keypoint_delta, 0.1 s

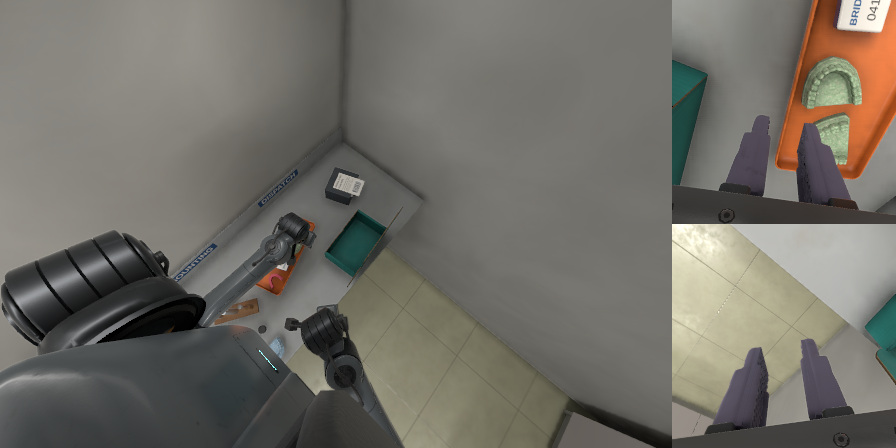R -6 709 -38, 11 99 1, -12 0 99, 30. L -117 818 235, 1 99 10, -92 -3 39, 26. Base. Camera 907, 0 94 35, 100 0 0

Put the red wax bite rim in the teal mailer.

R487514501499500500501500500 L500500500
